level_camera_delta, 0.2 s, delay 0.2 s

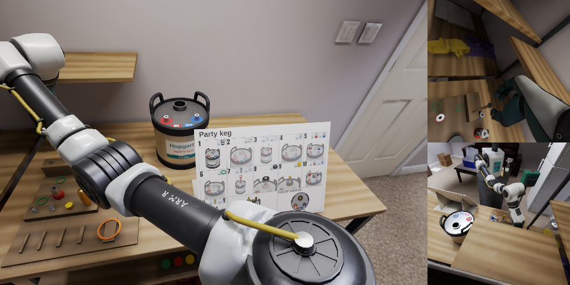R -452 369 497, 0 100 0, -86 0 51, 25, tips 15 27 124, 24 67 125, 6 67 126, -10 40 66, -22 39 60. Base. Head -56 38. Camera 609, 5 65 76, 100 -7 0

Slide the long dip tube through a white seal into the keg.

R498520500500500500501t500500500i500500500m500500500r500500500l500500500 B500500500
